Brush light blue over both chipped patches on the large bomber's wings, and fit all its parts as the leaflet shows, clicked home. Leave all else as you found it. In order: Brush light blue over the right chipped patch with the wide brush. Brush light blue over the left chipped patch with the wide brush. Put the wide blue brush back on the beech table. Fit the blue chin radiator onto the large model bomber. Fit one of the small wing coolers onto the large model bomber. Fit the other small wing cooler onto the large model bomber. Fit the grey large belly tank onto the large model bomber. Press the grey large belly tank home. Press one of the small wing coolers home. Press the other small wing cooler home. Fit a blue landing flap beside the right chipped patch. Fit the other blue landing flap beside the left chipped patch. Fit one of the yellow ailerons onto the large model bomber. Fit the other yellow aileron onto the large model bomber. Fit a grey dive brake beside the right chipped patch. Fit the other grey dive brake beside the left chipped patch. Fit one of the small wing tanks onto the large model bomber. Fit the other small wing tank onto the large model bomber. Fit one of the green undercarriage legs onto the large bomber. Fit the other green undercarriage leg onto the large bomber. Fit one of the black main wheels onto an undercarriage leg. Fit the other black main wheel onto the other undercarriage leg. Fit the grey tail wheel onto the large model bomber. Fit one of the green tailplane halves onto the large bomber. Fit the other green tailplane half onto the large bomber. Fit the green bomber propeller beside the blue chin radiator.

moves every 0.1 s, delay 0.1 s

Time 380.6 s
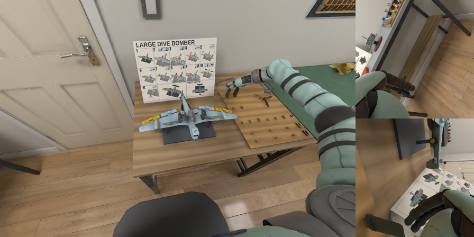C553 R576607387488579560402500480015t513525604i520553605m506553605e608563296 L360608224505598479600496504081t513510603i518411604m503410605e386543162

R499507499500501500500
R499515499500502500500
R499516499
R500515498
R500513498
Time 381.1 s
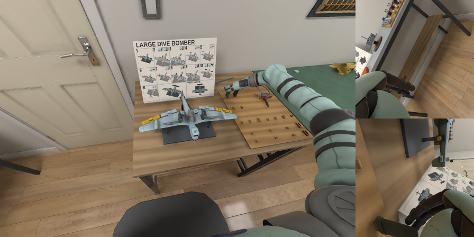C553 R576613387489579560402500482018t513524604i520555605m506555605e607566296 L360608224505598479600496504081t513510603i518411604m503410605e386543162

R500511499
R500505499
hold
hold
R500499499t500501500i500498500m500497500
Rt500504500i500496500m500495500
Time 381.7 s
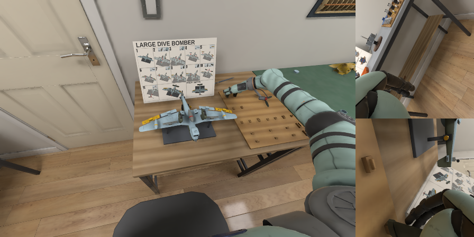C553 R576617387489579560402500482018t513524604i520555605m506555605e606569296 L360608224505598479600496504081t513510603i518411604m503410605e386543162

Ri500495500
Ri500495500m500495500
Rt500503500i500495500m500495500
Rt500503500i500495500m500495500
Rt500503500i500495500m500495500
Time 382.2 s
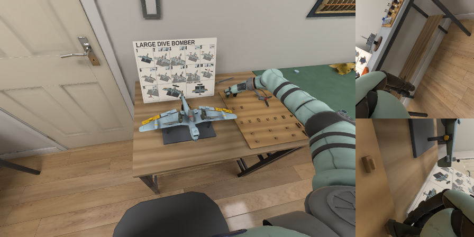C553 R576617387489579560402500482006t513529604i520548605m506547605e606569297 L360608224505598479600496504081t513510603i518411604m503410605e386543162

Rt500503500i500495500m500495500
Rt500503501i500495500
Rt500502499i500498499m500499499
Rt501508497i499497498m499497498
Rt501513494i498495497m499495496
